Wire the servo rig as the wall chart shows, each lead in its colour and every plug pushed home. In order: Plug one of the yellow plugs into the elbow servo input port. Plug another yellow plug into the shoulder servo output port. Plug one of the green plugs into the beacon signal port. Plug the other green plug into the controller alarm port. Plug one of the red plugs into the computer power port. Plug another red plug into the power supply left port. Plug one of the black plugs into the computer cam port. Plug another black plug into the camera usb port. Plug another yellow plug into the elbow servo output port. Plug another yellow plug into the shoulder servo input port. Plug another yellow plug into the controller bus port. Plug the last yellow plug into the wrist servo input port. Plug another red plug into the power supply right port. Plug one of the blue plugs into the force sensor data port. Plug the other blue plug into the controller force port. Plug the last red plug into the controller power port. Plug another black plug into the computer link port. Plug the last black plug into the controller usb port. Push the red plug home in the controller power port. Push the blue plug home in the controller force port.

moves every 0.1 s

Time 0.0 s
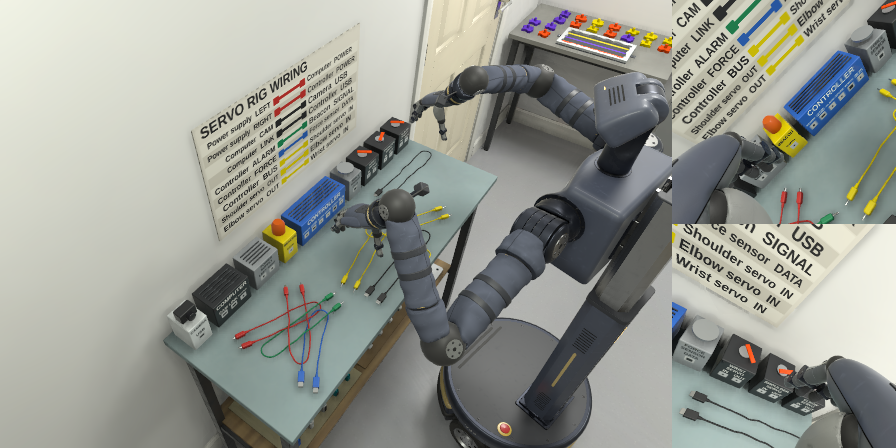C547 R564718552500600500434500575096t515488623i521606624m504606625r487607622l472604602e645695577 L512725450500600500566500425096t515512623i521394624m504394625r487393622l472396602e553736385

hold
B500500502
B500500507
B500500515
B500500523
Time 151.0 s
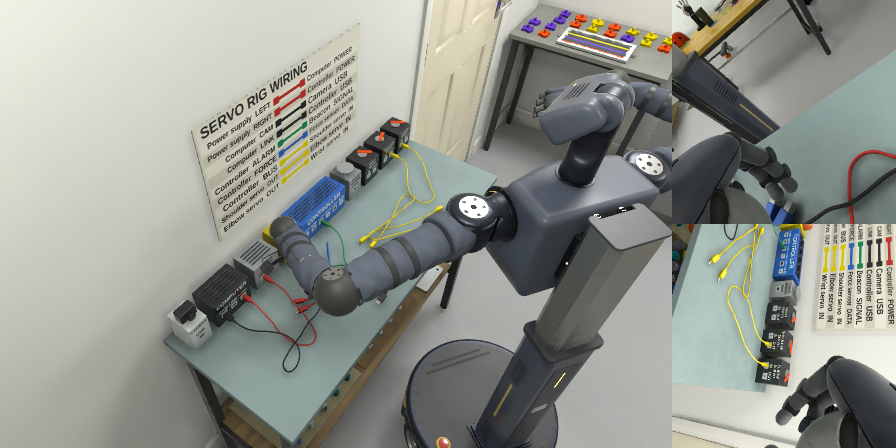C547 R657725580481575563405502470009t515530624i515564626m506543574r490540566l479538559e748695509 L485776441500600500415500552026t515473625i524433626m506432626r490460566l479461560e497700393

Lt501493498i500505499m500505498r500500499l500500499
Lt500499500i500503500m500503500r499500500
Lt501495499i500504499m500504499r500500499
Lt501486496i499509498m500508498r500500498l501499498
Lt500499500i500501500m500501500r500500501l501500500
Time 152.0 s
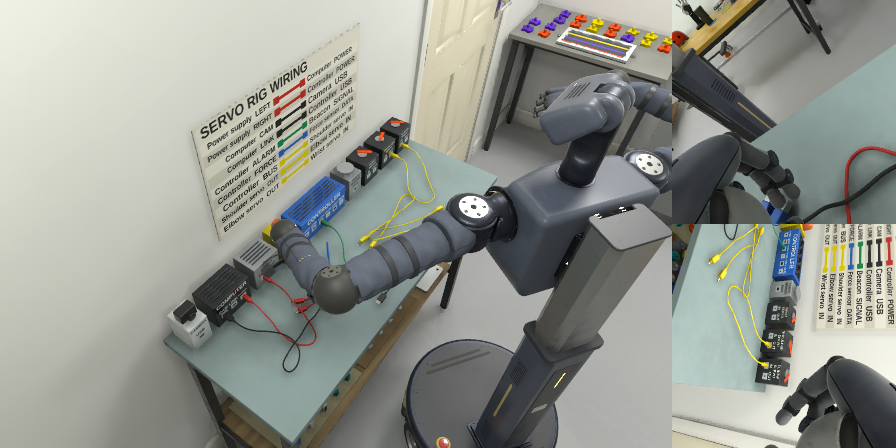C547 R657725580481575563405502470009t515530624i515564626m506543574r490540566l479538559e748695509 L485780441500600500415500552014t515467624i524439625m506438625r490460566l479461560e496700394

L500523500e495502509
L500520500e497503506
L500514499
L500509500
hold
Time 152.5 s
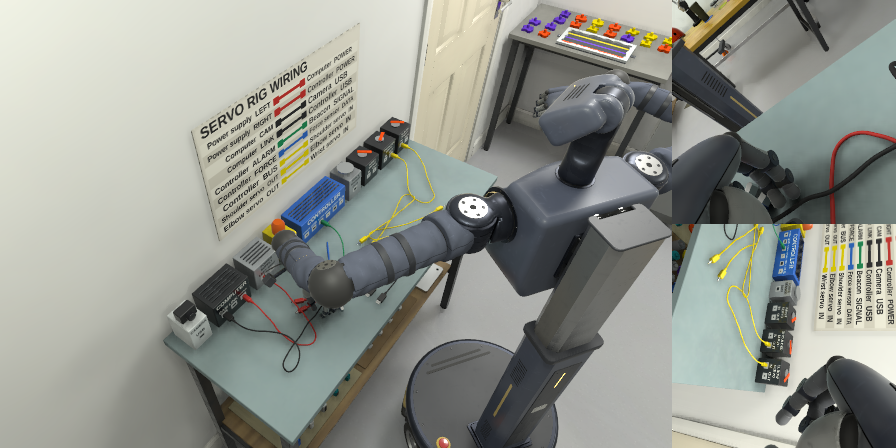C547 R657725580481575563405502470009t515530624i515564626m506543574r490540566l479538559e748695509 L485788441500600500415500552015t515468624i524439625m506438625r490460566l479461560e494700398

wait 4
L501499500
hold
hold
hold
Lt500495500i500504500m500505500
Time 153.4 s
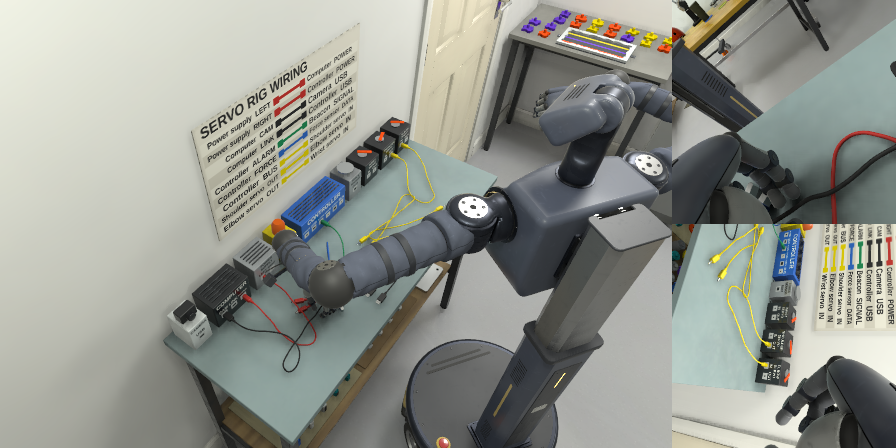C547 R657725580481575563405502470009t515530624i515564626m506543574r490540566l479538559e748695509 L485788441500600500415500552015t515468624i524439625m506438625r490460566l479461560e494700398

hold
Lt500495500i500504500m500505500
Lt500495500i500504500m500506500
Lt500496500i500504500m500505500
Lt500496500i500505500m500506500
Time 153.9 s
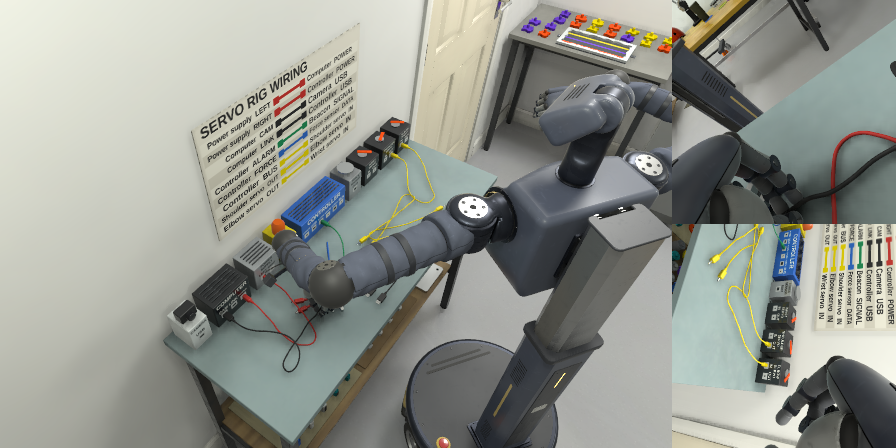C547 R657725580481575563405502470009t515530624i515564626m506543574r490540566l479538559e748695509 L485788441500600500415500552002t515462625i524445625m506446626r490460566l479461560e494700398

Lt500494500i500505500m500506499
Lt500493500i499506500m500507499
Li499506499
Lt500492497
L500496500t502478492i497511496m498513494r500499498l500500498
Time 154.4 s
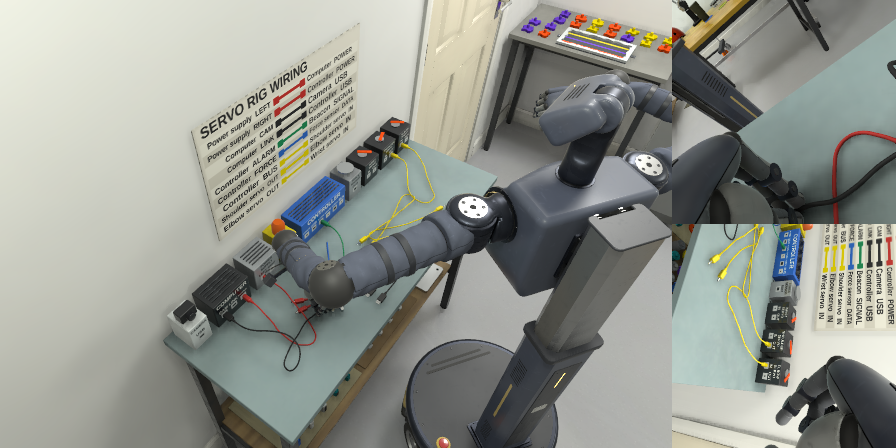C547 R657725580481575563405502470009t515530624i515564626m506543574r490540566l479538559e748695509 L485788441500600500415500552000t515462626i524448626m507448627r490460566l479461560e494700398

L500489500t503466486i495517493m498518490r500500497l501500497
L500482499t504461483i494518492m498519489
L500478500r500500497l501499497
L500478500t504464483i497518492r500500497
L500478500l500500498
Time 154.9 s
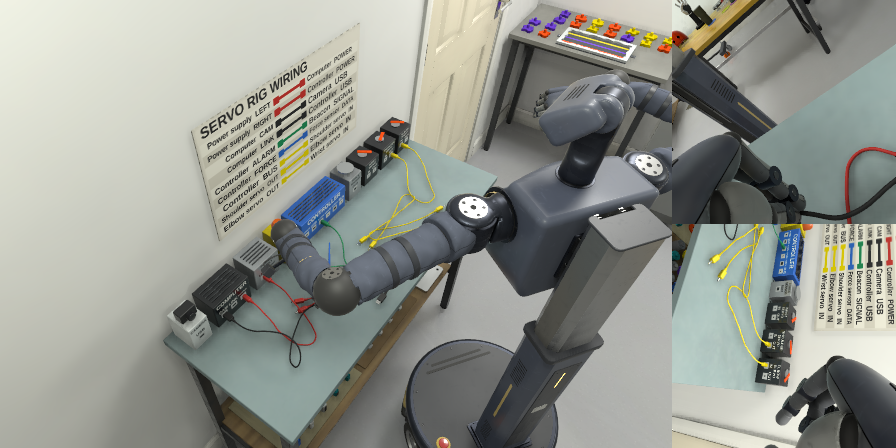C547 R657725580481575563405502470009t515530624i515564626m506543574r490540566l479538559e748695509 L485777441500600500415500553000t515457625i524451625m506453626r490460561l479460555e497700393

L500477499t504464483r500500497l500500498
L500477498l500500498
L500477497r500499497l500499498
L501476496l500499498e504495493
L501479493r500499498e505492492
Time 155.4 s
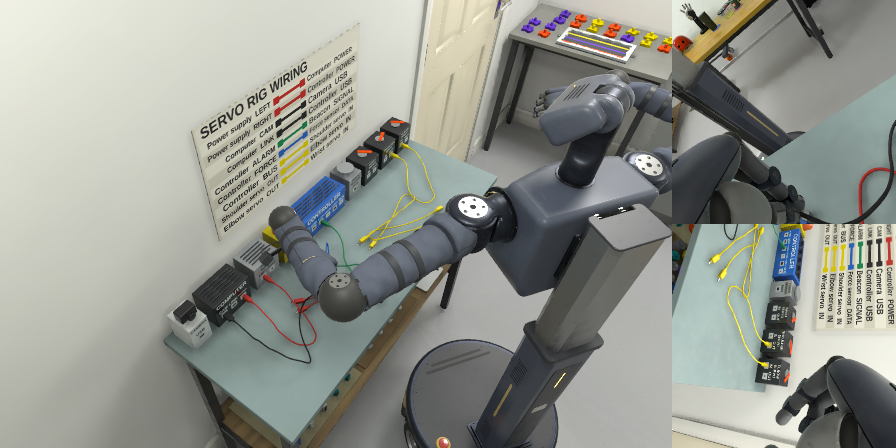C547 R657725580481575563405502470009t515530624i515564626m506543574r490540566l479538559e748695509 L485764439500600500415500553000t515457625i524451625m506452626r490459558l478459552e500699389

L502487485e507490488
Re500500500 L503492479r500499499l500499499e511488486
L503494477e513487484
L503495477r499499499e512485487
L504497476r499499499e513483487
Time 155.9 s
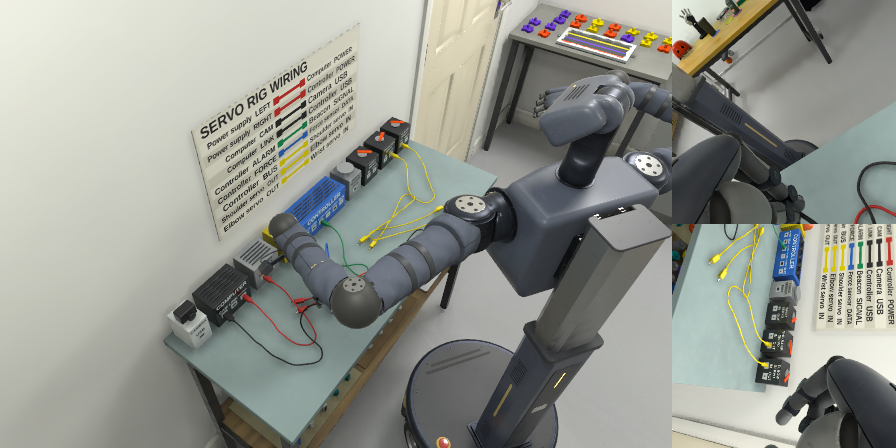C547 R657725580481575563405502470009t515530624i515564626m506543574r490540566l479538559e748695509 L487760427500600500415500552000t515457625i524451625m506452626r490458557l478458551e506692381

L504499476e513483488
L503500475r500499499e513483489
L503501475e512480492
L503503476e511480494
L503505477e510481496
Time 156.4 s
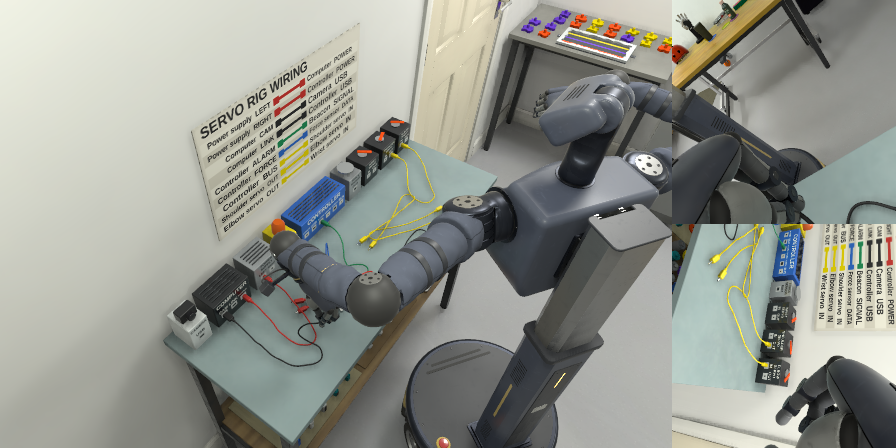C547 R657725580481575563405502470009t515530624i515564626m506543574r490540566l479538559e748695509 L489761414500600500415500552000t515457625i524451625m506452626r490457556l478458551e513682376

L503505477e510483496
L502508480e507492496
L501516488e501500499
L501523494e495505503
L501524496e493507504
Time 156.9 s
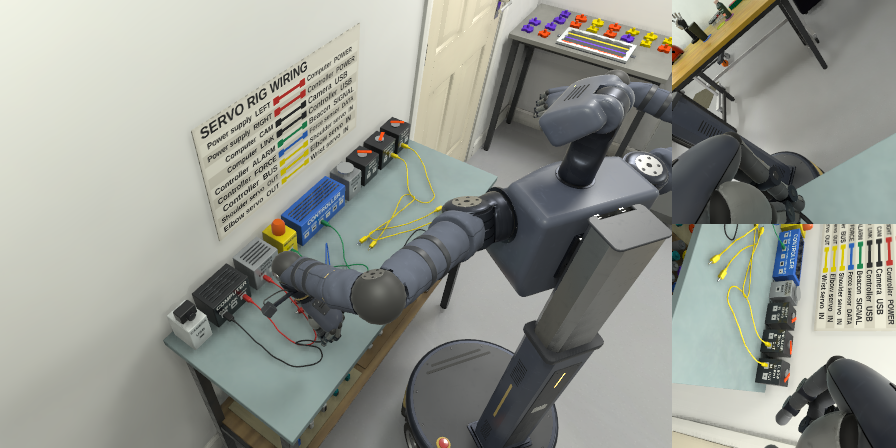C547 R657725580481575563405502470009t515530624i515564626m506543574r490540566l479538559e748695509 L490770406500600500415500552000t515457625i524451625m506452626r490457556l478458551e515679375

L500523497e493507504
L500523498
L500522499
L500522500
L500522500
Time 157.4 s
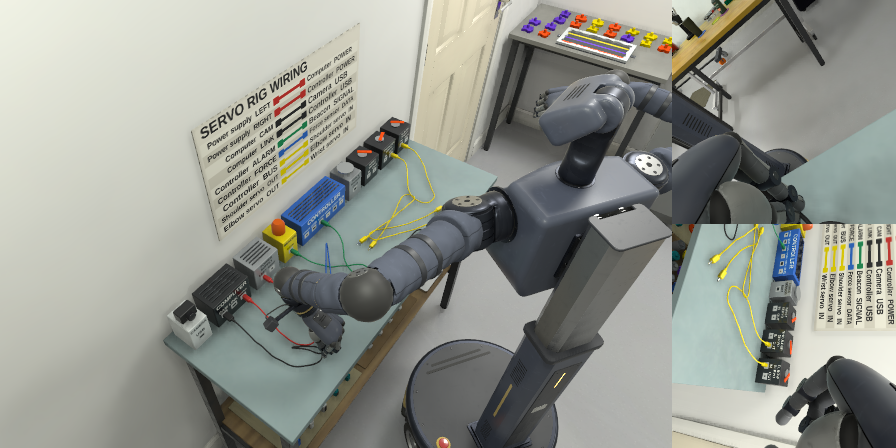C547 R657725580481575563405502470009t515530624i515564626m506543574r490540566l479538559e748695509 L490782406500600500415500552000t515457625i524451625m506452626r490457556l478458551e510683379

L500522500500501500500
L500517500
L500508500
hold
hold
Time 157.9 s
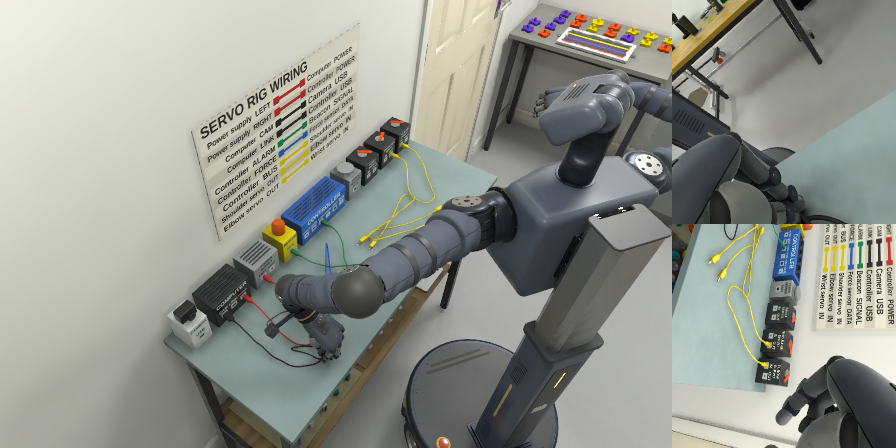C547 R657725580481575563405502470009t515530624i515564626m506543574r490540566l479538559e748695509 L490788406500600500415500553000t515457625i524451625m506452626r490457556l478458551e506685382

hold
hold
Lt504466484i495516493m498515491
Lt503480492i498505498m499504495r500501502l500501501
Lt501504498i501491500m501486501r500502506l500501503
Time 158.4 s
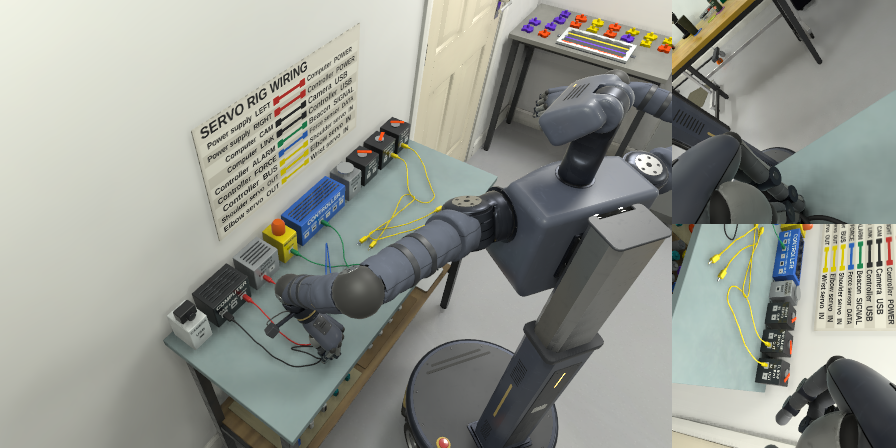C547 R657725580481575563405502470009t515530624i515564626m506543574r490540566l479538559e748695509 L490788406500600500415500553000t515456625i524450625m506452625r490458557l478459551e506685382

Lt501512499i501482501m500483500l501502508
Lt499519499i501482500m500480500r500501508l501502507
Lt499519500i499485499r500501505
Lt499509500i499495499m500495499l500500502
hold
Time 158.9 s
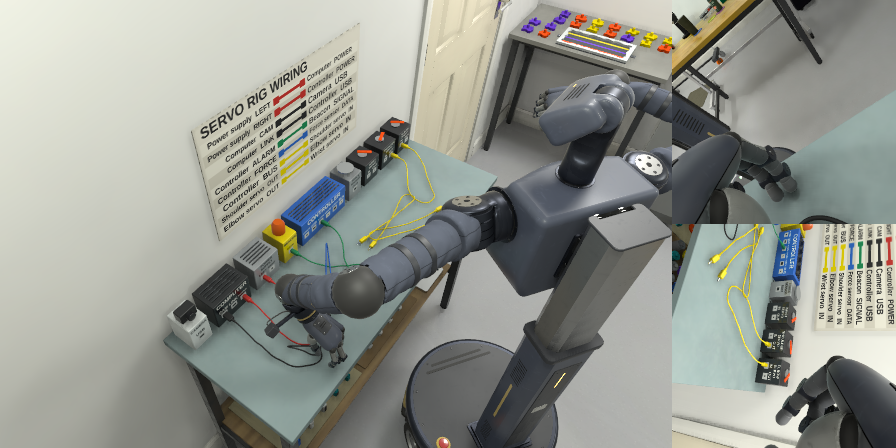C547 R657725580481575563405502470009t515530624i515564626m506543574r490540566l479538559e748695509 L490788406500600500415500553029t515475624i524431625m506431625r490460565l478461559e506685382

Li500501500m500501500r500500501
L500498500e503502496
L500495500
L501489500
L501481500
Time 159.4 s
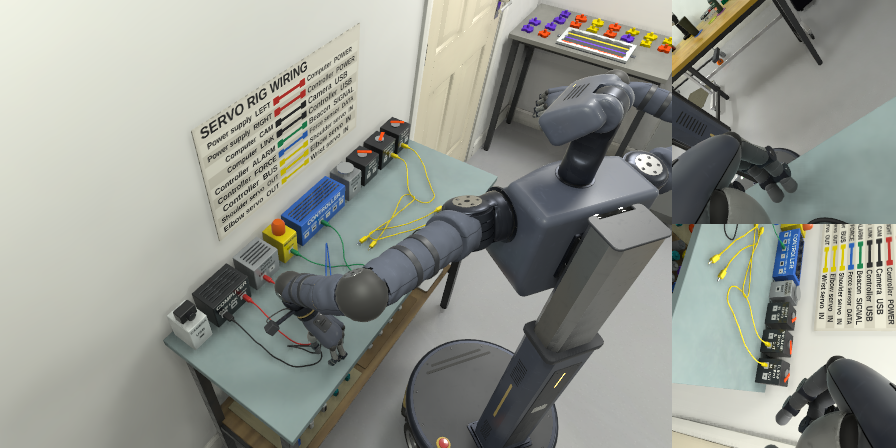C547 R657725580481575563405502470009t515530624i515564626m506543574r490540566l479538559e748695509 L490785406500600500415500553028t515475624i524432625m506432625r490460566l478461560e508684380

L500473500
L500472500
L500484500
L500496500
hold
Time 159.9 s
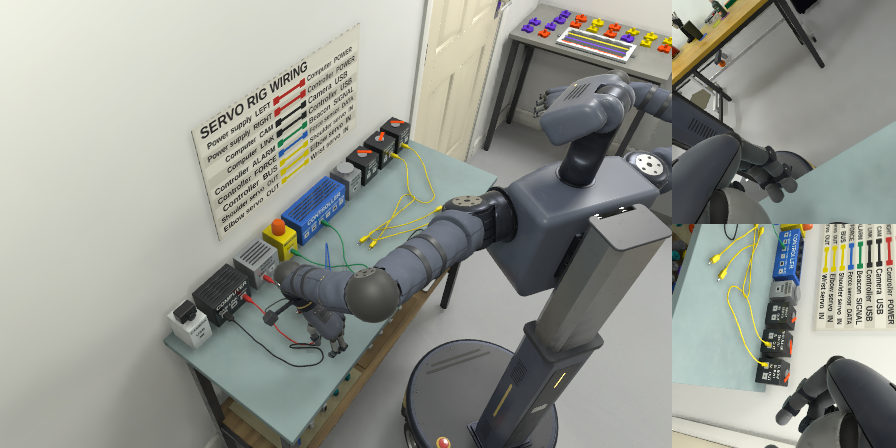C547 R657725580481575563405502470009t515530624i515564626m506543574r490540566l479538559e748695509 L490776406500600500415500553028t515475624i524432625m506432625r490460566l478461560e512680377

hold
hold
L493494505
L486486510e496504503
L484475512e498501502
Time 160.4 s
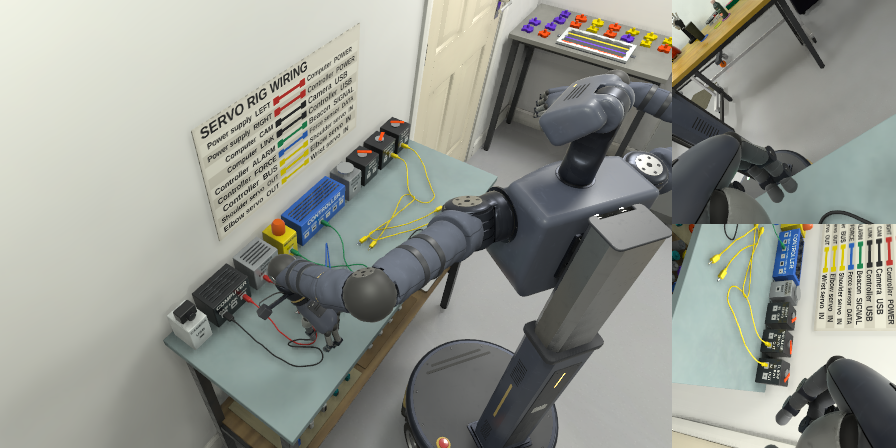C547 R657725580481575563405502470009t515530624i515564626m506543574r490540566l479538559e748695509 L486771409500600500415500553028t515475624i524432625m506432625r490460566l478461560e511681378

L484465512e500497501
L488459508e502489501
L493459505e504479503
L496467503e504474506
L498476502e503479506
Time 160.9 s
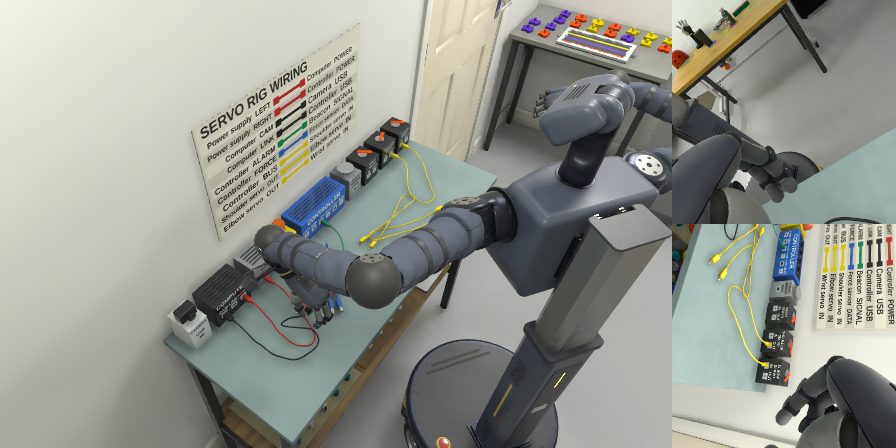C547 R657725580481575563405502470009t515530624i515564626m506543574r490540566l479538559e748695509 L481751412500600500415500553028t515474624i524432625m506432625r490460566l478461560e512673379

L498488502e501489504
L499497500
hold
hold
hold
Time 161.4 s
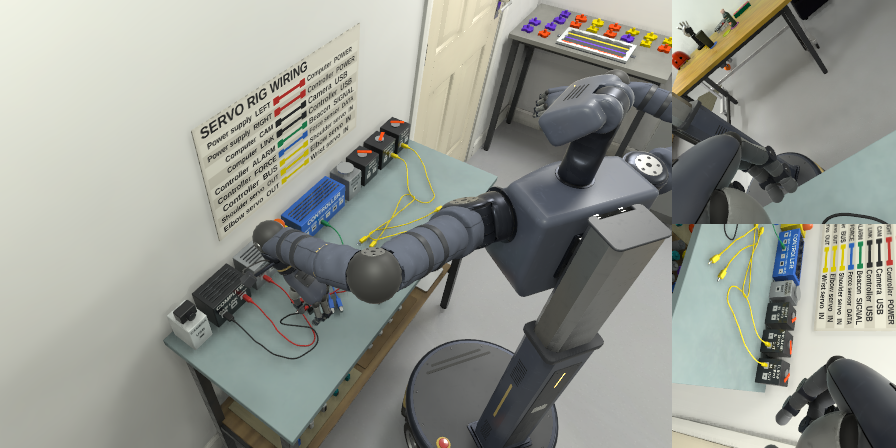C547 R657725580481575563405502470009t515530624i515564626m506543574r490540566l479538559e748695509 L481750412500600500415500553028t515474624i524432625m506432625r490460566l478461560e512670380

hold
hold
hold
hold
hold
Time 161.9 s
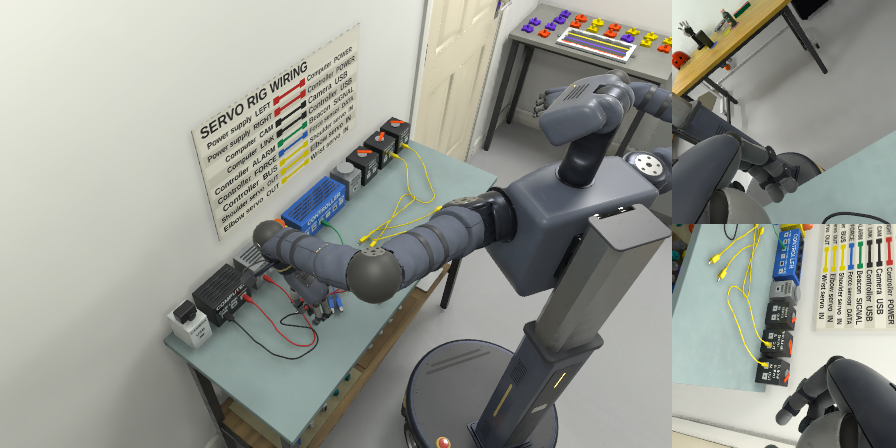C547 R657725580481575563405502470009t515530624i515564626m506543574r490540566l479538559e748695509 L481750412500600500415500553028t515474624i524432625m506432625r490460566l478461560e513670380

hold
hold
L502498509500498500500e497495505
L505496518500494500500e495491510
L508495523500488500500
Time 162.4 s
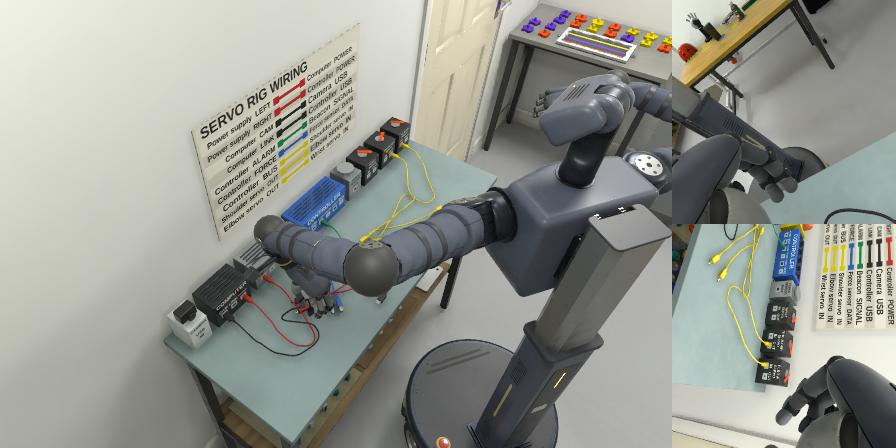C547 R657725580481575563405502470009t515530624i515564626m506543574r490540566l479538559e748695509 L482748417500600500412500547028t515474624i524432625m506432625r490460566l478461560e511668383

L509495527500481500500
L510494531500476500500
L511493534500473500500
L512493536501471500500
L512493537501471500500
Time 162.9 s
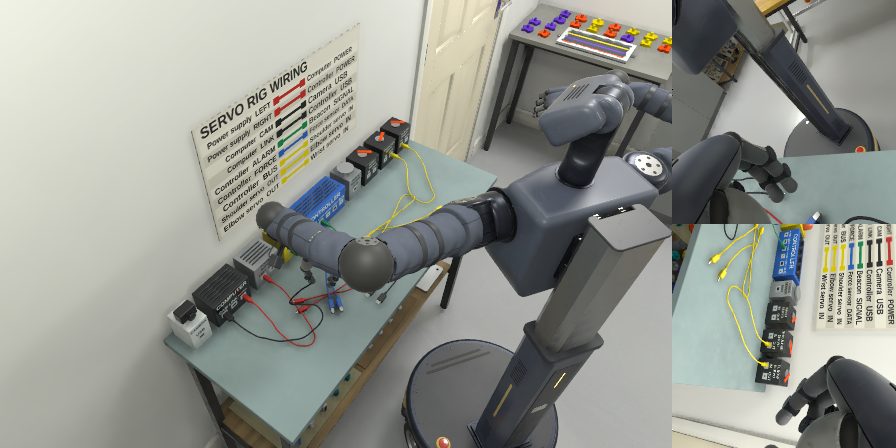C547 R657725580481575563405502470009t515530624i515564626m506543574r490540566l479538559e748695509 L488745436500600499400500500028t515474624i524432625m506432625r490460566l478461560e509669385

L512492537501471500500
L513492537501471500500
L512493537501471500500e503499497
L512493536501471500500
L512492536501472500500
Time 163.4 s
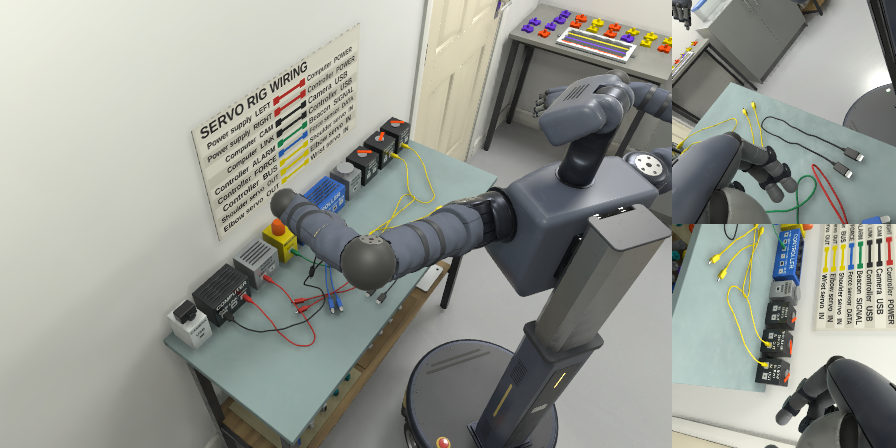C547 R657725580481575563405502470009t515530624i515564626m506543574r490540566l479538559e748695509 L495741456500600499415500448028t515474624i524432625m506432625r490460566l478461560e510667385

L512492536501472500500
L511493532501475500500
L509495527501479500500
L507496523501486500500
L506496518501493501500
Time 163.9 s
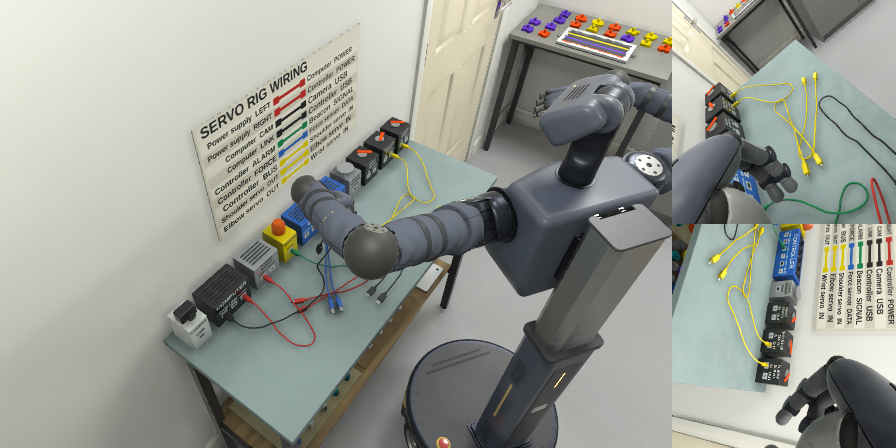C547 R657725580481575563405502470009t515530624i515564626m506543574r490540566l479538559e748695509 L500738472501600500440500420028t515474624i524432625m506432625r490460566l478461560e511663387

L503498510500497501500e497501502
L501499503500499500500
hold
hold
hold
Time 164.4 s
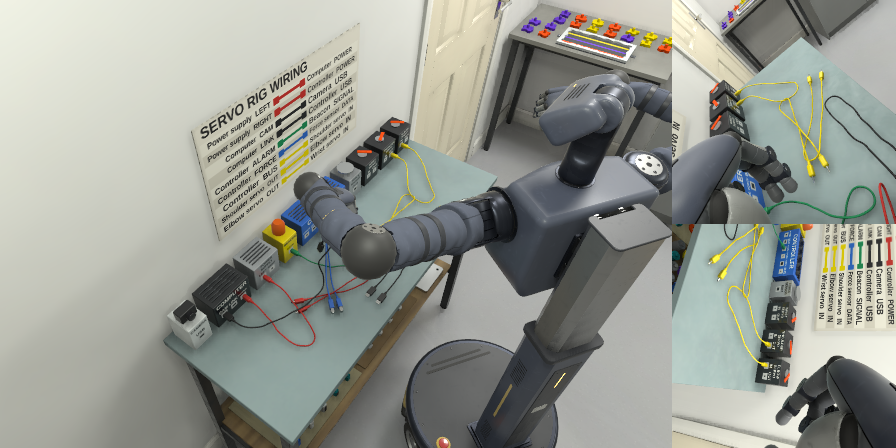C547 R657725580481575563405502470009t515530624i515564626m506543574r490540566l479538559e748695509 L500737473500600500441500419028t515474624i524432625m506432625r490460566l478461560e510663387

hold
hold
L500500501 B500500501
R499500500 L500500502 B500500503
R496500501500499500500 L501500503500501500500 B500500507
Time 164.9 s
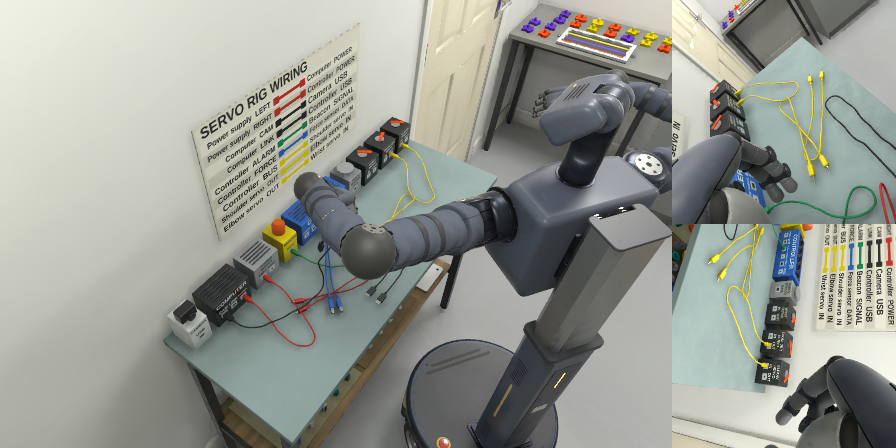C547 R656725580481575563405502469009t515530624i515564626m506543574r490540566l479538559e748695509 L500737473500600500441500419028t515474624i524432625m506432625r490460566l478461560e510663387

R493500502 L501500504 B500500511
R492500502500499500500 L501500506500501500500 B500500514
R493500501500498500500 L502500508500502500500 B500500516
R494500500 L503500510500503500500 B500500518
R495500500500499500500 L503500512500503500500 B500500520
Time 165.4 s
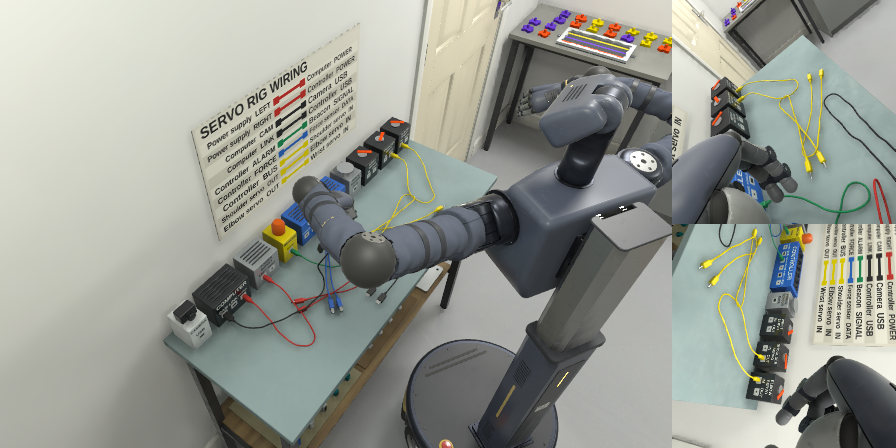C547 R643725582475575561408502461009t515530624i515564626m506543574r490540566l479538559e742694519 L499737470501600500443500418028t515474624i524432625m506432625r490460566l478461560e510664384

R496500501 L504500514500503500500 B500500521
R497500501 L505500516500504500500 B500500522
R498500500500499500500 L505500517500504500500 B500500522
L505500517501504500500 B500500521
R500500500500500500500 L505500518501504500500 B500500520
